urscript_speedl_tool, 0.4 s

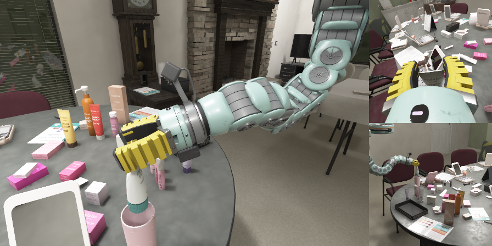R -91 163 268, -94 28 -18, -18 3 98, 48. Camera 1171, 0 42 91, 100 1 0

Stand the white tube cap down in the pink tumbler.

speedl(in_tool([-0.107, 0.004, 0.034, 0.00, 0.00, 0.00]), a=5)
rq_move(136)
